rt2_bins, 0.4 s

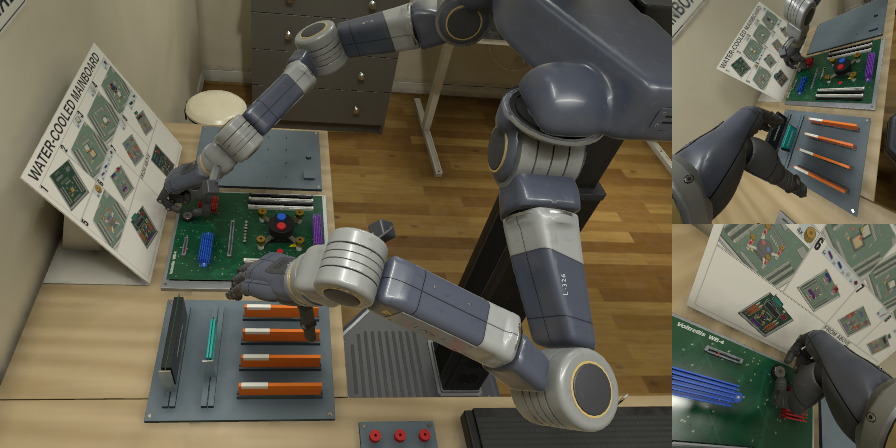R 607 -44 19, 0 -1 -100, 98 -17 0, 13, tips 18 27 107, 17 67 108, 6 44 71, -10 42 61, -22 40 56. L 413 310 192, 0 0 -100, -71 70 0, 96, tips 15 12 123, 21 -106 124, 4 -106 125, -13 -107 122, -28 -104 102. Base. Camera 424 746 825, -12 -69 -72, -99 6 10

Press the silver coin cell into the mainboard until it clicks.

0 128 128 128 128 128 128 236 128 132 128 129 124 128 128 128 129 128 126 133 129 127 131 128 128 128 128 128 128 0 128 128 128 128 128 128 128 128 128 128 128 128 128 128 128 128 128 128
